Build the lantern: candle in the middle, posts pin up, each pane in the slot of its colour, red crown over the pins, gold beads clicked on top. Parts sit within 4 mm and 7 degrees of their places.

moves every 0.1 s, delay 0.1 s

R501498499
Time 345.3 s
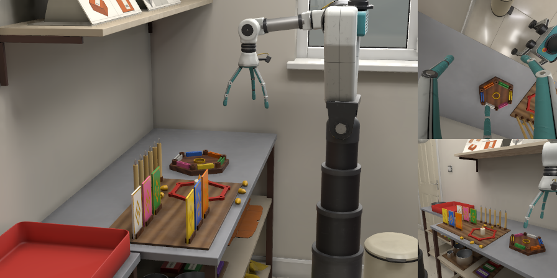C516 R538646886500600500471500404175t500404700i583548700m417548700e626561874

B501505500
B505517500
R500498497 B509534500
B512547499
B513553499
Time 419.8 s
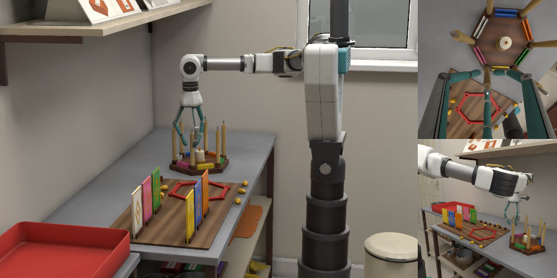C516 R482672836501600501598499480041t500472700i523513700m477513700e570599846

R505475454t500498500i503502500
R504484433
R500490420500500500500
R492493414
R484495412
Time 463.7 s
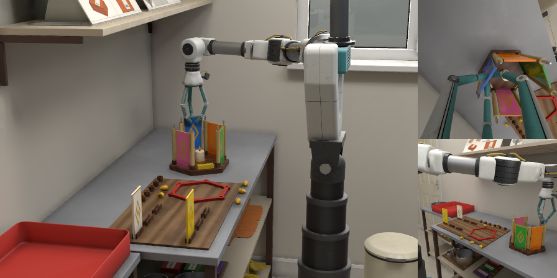C516 R482663882499600500527500404009t500493700i511507699m488506699e566589847

R502499495502498500500
hold
R501500497
R501502498
R501504498
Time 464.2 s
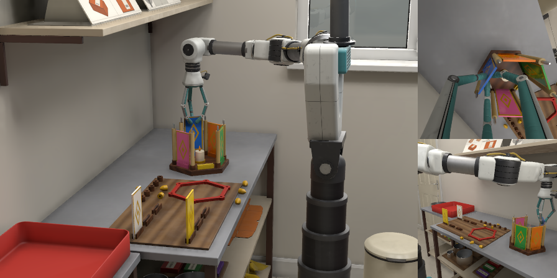C516 R483663881499600502529502404009t500493700i511507699m488506699e567589847

R501505498
R501505498
R501504499
R501504499
R501504499
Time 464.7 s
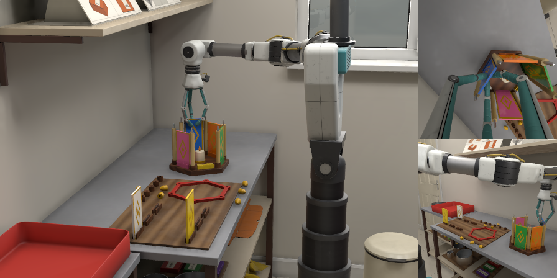C516 R483666881500600501529501404009t500493700i511507699m488506699e567590847

R500504498
R500504498
R501504498
R501504499
R501503499
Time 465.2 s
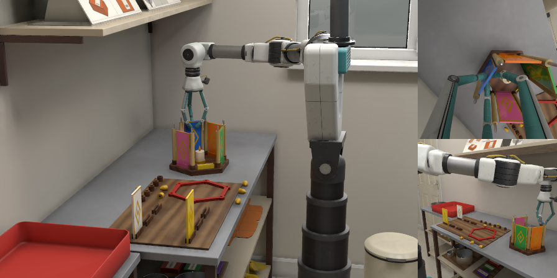C516 R483668881500600501529502404009t500493700i511507699m488506699e567591847

R501502499
R501500498
hold
hold
hold
Rt500501500i501500500m500501500
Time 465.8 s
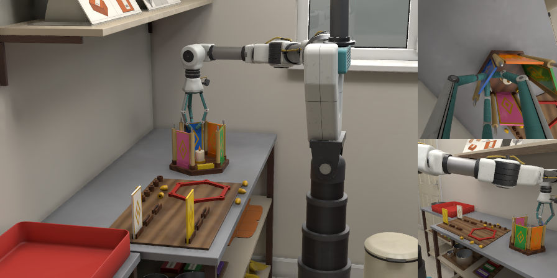C516 R483670881500600501529502404009t500493700i511507699m488506699e567591847

R501497498t500501500i501500500m500500501
Rt500499500m499500500
R501496499i501500500
R501495499t500498500i502500500m498500500
R501491499t500498500i502501500m497501500
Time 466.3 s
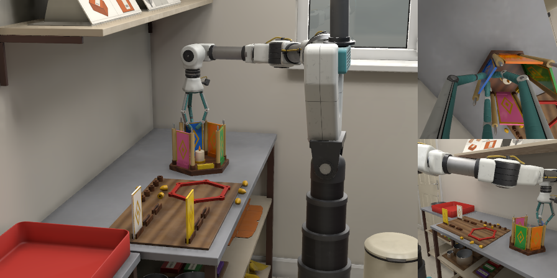C516 R483669881500600501529502404012t500491700i512508699m488507699e567591847

R501481498t500493500i505502500m495503500
R500470496t500487500i509505500m491506500
R498462488500498500500t500483500i513507500m487508500
R496460477500497500500t500483499i515509500m485509500
R492465457500493500500i509505500m491505500
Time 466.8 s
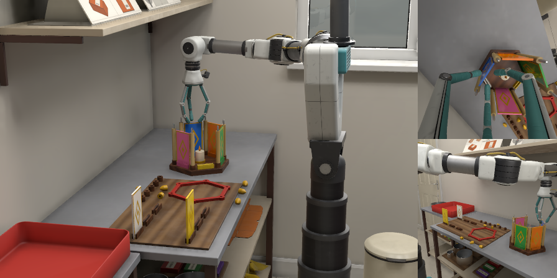C516 R482660880499600501530502405042t500474700i524514700m475514700e567589847

R489472439500491499500i503502500m497502500
R487483424500488499500m501499500
R485492416500487499500
R484499413499486500500
R484502412499486500500
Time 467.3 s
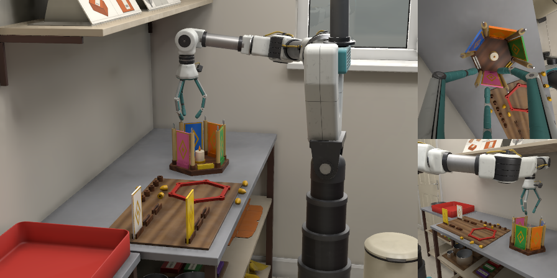C516 R477652854500600502543502410056t500466699i530517700m470517700e567587847

R484502412499486500500e475506491
R484503412499486499500e472505489
R484503412499486499500
R484503413499486500500
R484503413499486500500
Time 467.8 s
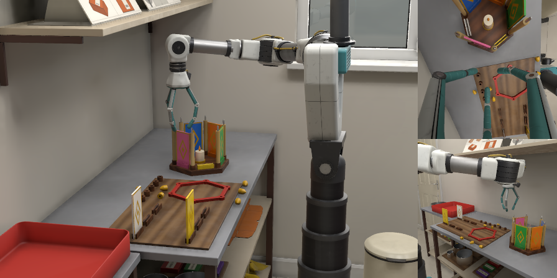C516 R470654815500600501562501421056t500466699i530517700m470517700e554590842

R484502413499486500500
R484503413500486500500
R484503412500487500500
R484503412500487500500
R484503412499486500500
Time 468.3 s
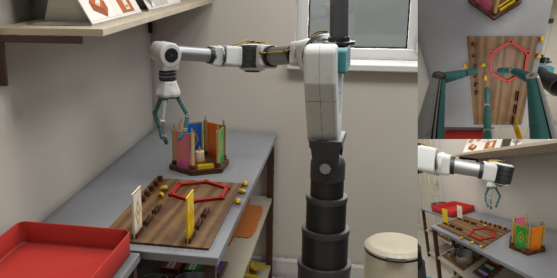C516 R463655780500600501576501435056t500466699i530517700m470517700e535593830

R484503413499486500500
R484503413499486500500
R484503413500486500500
R484503413500486500500
R484503413500486501500
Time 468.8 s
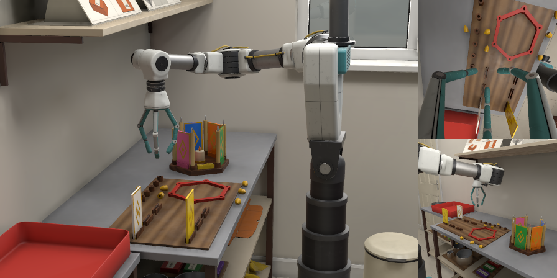C516 R456657745501600501587500451056t500466699i530517700m470517700e515595809

R484503413499487501500
R484504413499487501500
R484504414499486500500
R484506416500486501500
R486508421500487501500
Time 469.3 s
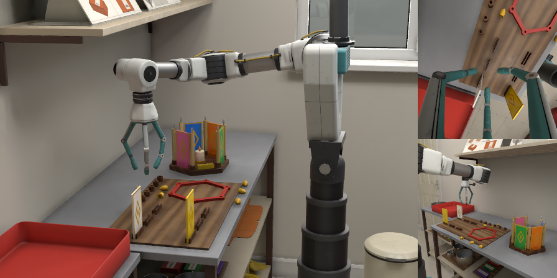C516 R449659711501600500595499468056t500466699i530517700m470517700e502594781

R489512437500490501500
R493514455499493501500
R496512475
hold
hold
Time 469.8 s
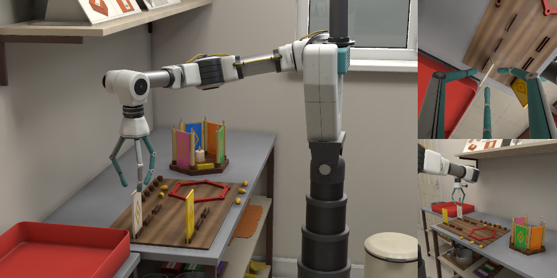C516 R445664693500600500598500478056t500466699i530517700m470517700e499595764

hold
R501499499
hold
R500504499t500504500i496497500m505498500
R500512500
R500519501t500504500i496497500m505497500
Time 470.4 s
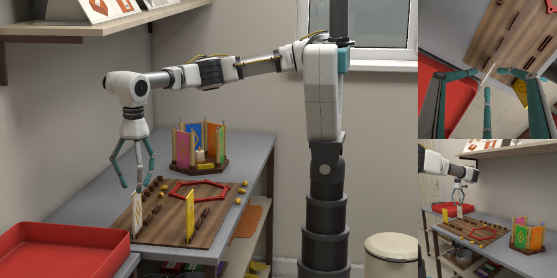C516 R445665692500600500598500478049t500469699i527515700m474516700e499596764

R500523500t500504500i495498500m504497500
R500519500t500504500i496498500m503498500
Rt500504500i494497499m506497499
R501504499501500500500t500515496i480489493m520488493
Rt500502500i496498499m504498499
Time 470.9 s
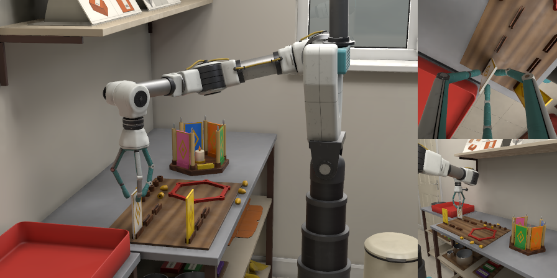C516 R445672693500600500598500478027t500478698i516510698m484509698e500599764

Rt500497501i506503502m494503502
Rm488507504
Rt500497501
hold
Rt500515501i490494500m510494500
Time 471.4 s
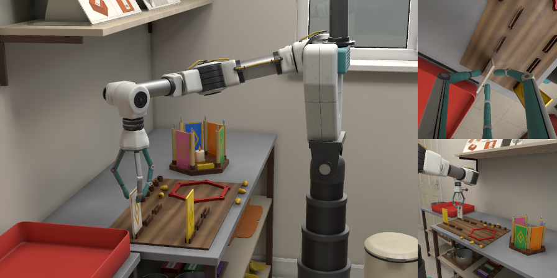C516 R445672693500600500598500478037t500475699i522512700m479512699e500599763

hold
Rt500515500
hold
Rt500504499
Rt500506498i499499500
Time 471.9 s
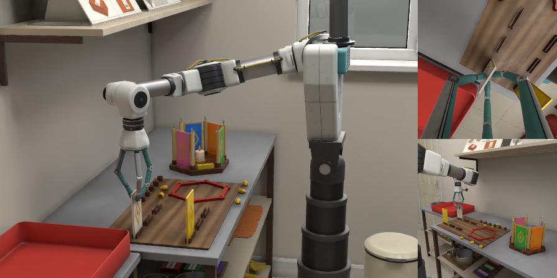C516 R445672693500600500598500478011t500491700i512507700m488507700e500599763

Rt500507497i498499499
Rt500508497i497498499m502498499
Rt500508497i497496499m502496499
Ri498494499m502495499
Rt500507498i498493499m502493499
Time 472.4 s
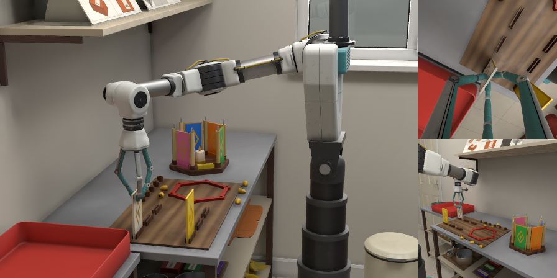C516 R445672693500600500598500478010t500494699i511508700m489508700e500599763

hold
hold
hold
R501488499
R501477501
R501468508
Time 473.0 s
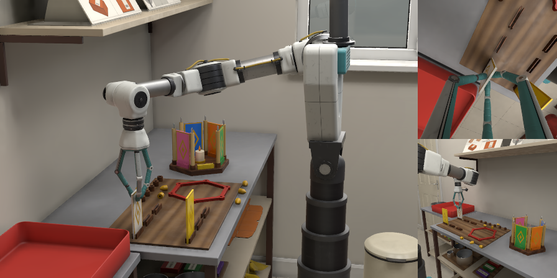C516 R445672693500600500598500478009t500493700i511507700m489507700e500599763

R502468520
R503473540
R504479560
R505486575
R507492583
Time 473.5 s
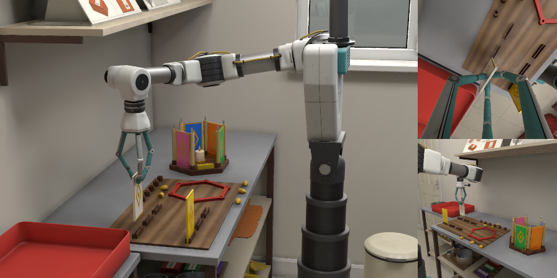C516 R446660706499600500598501478009t500493700i511507700m489507700e501593780

R507496585
R506498586
R506498585
R506499585
R507499585
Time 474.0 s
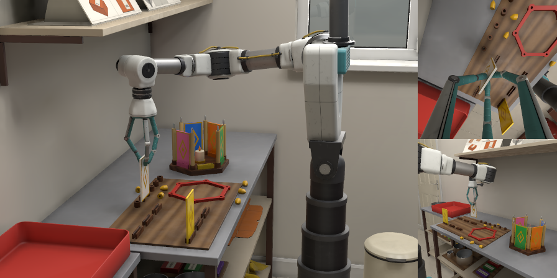C516 R448659741499600500598500478009t500493700i511507700m489507700e513593806

R507499585500501499500
R507499585
R506498585
R506498586
R506498585501500500500
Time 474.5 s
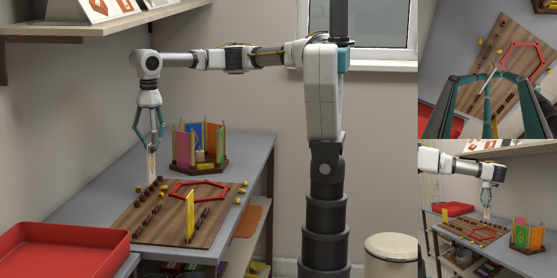C516 R450659776500600499597500477009t500493700i511507700m489507700e528592824

R506498586
R506498585
R506498586
R506499585
R506499586501501500500
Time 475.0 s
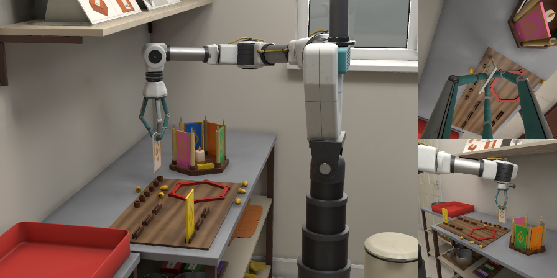C516 R452659812500600500597499477009t500493700i511507700m489507700e540590834

R507499585
R507498586
R507498584
R507497582
R507498575
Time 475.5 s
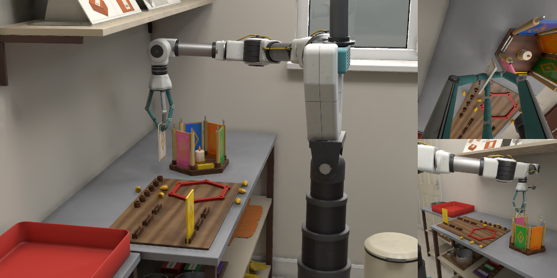C516 R454659847501600500597499476009t500493700i511507700m489507700e543587837

R509498560
R513499541
R521499519
R529501504
R531507495
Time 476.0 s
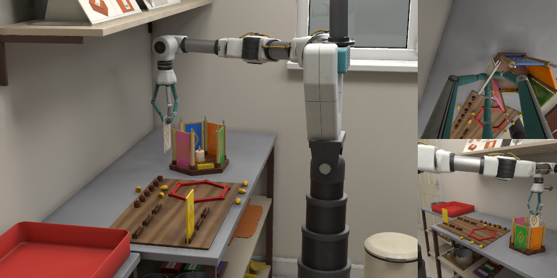C516 R458659867501600500597499476009t500493700i511507700m489507700e543586837

R527513493
R517512494
R509507496
hold
hold
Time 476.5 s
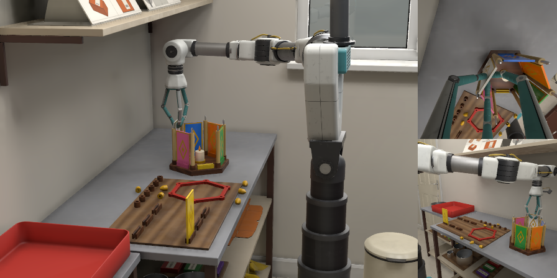C516 R467663866500600501597500476009t500493700i511507700m489507700e554588843

hold
hold
R501499498499500500500
R501499499
R501500499498500500500
R501502499
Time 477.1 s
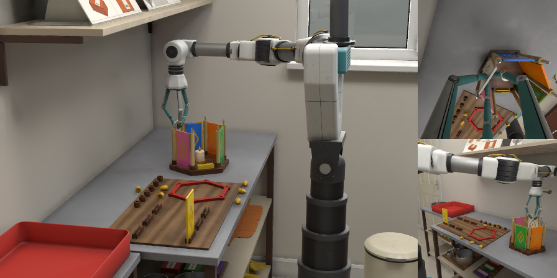C516 R468663866501600500597499476009t500493700i511507700m489507700e554589842

R501504499
R501505498
R501505498
R502506498
R501506499
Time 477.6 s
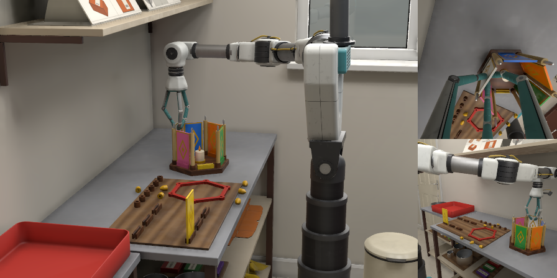C516 R468665866501600498597499476009t500493700i511507700m489507700e554589842

R501506499
R501505499
R501506498
R501504498
hold
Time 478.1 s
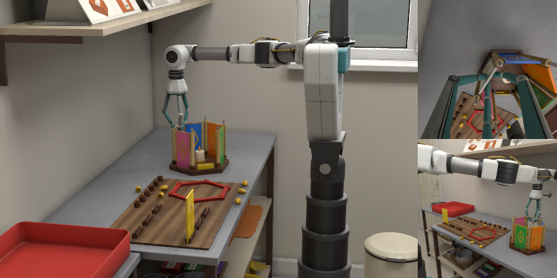C516 R468668866501600498597499476009t500493700i511507700m489507700e554591842

R501500499
hold
hold
Rt500501500i501500500m500500499
R501498498t500499500i501500500m501500500
R501497498i501500500m499500500
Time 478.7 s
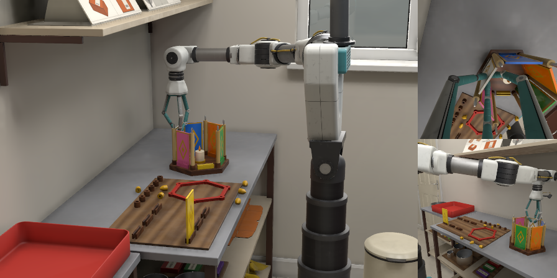C516 R468669866500600498597499476010t500493700i511507700m488507700e554591842

R501496498t500499500i501500500m498500500
R501494499t500498500i502501500m497501500
R501491499t500497500i503501500m497501500
R501481498t500489500i507504500m493504500
R501470496t500485500i511506500m490506500
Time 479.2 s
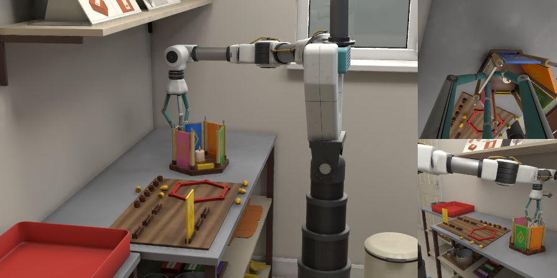C516 R468668866501600498597499476017t500489700i514509700m485509700e554591842

R500461487t500483500i514507500m487508500
R501459474t500486500i513507500m488507500
R500465453t500491499i507504499m493504499
R499474434i502501499m498501499
R499485419
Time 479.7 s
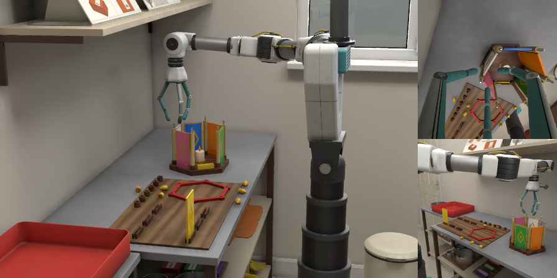C516 R468654857500600499597499476057t500466700i531518700m470518699e556586843

R499493412500500500500
R500499409
R500502408
R500503408
R499503408
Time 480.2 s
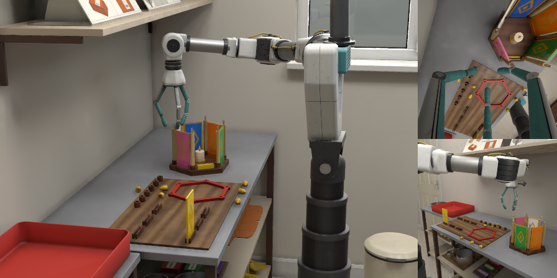C516 R467653818500600499597500476056t500466699i530517699m470518699e552588842

R499503409500499500500
R500503409
R503504409
R505504409
R508504409e462506471
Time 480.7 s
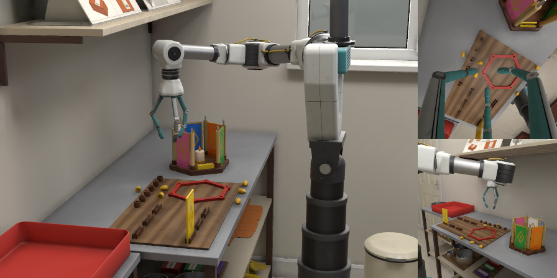C516 R467654785500600500597500477056t500466699i530517699m470518699e542591835

R510503409e462507468
R513503410
R516503410
R518504410
R519504411
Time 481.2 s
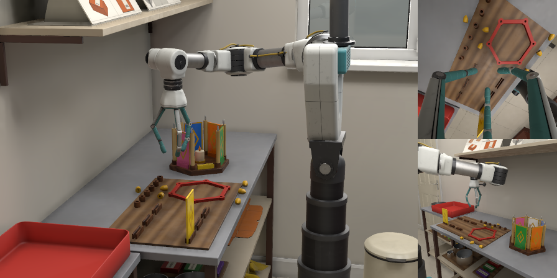C516 R472656745500600500597500477056t500466699i530517699m470518699e522595817

R519504411
R519503411500499500500
R519504411
R519504411
R519507413
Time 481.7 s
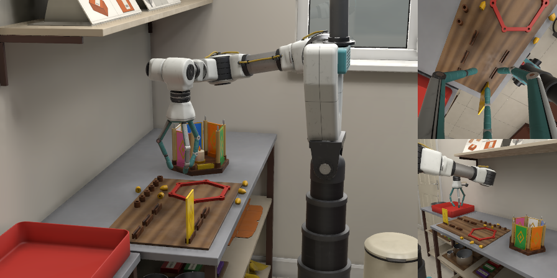C516 R478658713500600500598500478056t500466699i530517699m470518699e510598798

R518509418
R514513434
R510515452
R506512473
hold
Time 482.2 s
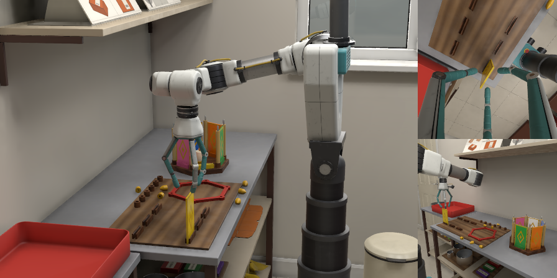C516 R484664684500600500598500478056t500466699i530517699m470518699e501601771

hold
hold
hold
R500508500t500504500i496498500m504497500
R500517500i492495500m508495500
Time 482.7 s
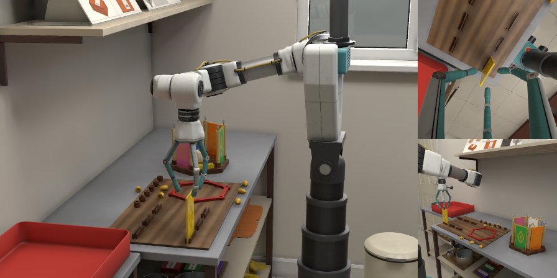C516 R484664684500600500598500478056t500466699i530517699m470518699e501602770

R500523500t500504500i496498500m504498500
R500522500t500504500i496498500m504498500
R501515499t500504500i498499500
R500508499t500501500i499499500m501499500
Rt500510497i486492496m513492496
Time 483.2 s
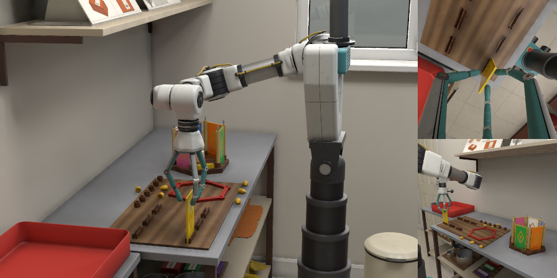C516 R484672684500600500598500478040t500473699i523513699m477513699e502605771

Rt500501500i499500500m501499500
Rt500508498i490494497m510494497
R501499499t500496502i507504503m493504503
Rt500513502i494497502m506497502
Rt500512502i496498502
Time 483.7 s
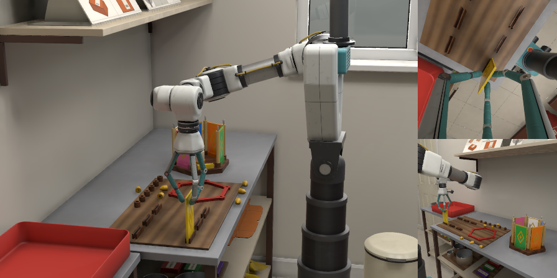C516 R484672684500600500598500478029t500478699i517510699m483510698e503606771

Rt500514500
hold
Rt500504500
Rt500505499i499498500m501498499
Rt500506498i499497500
Rt500507498i499496500m501496499
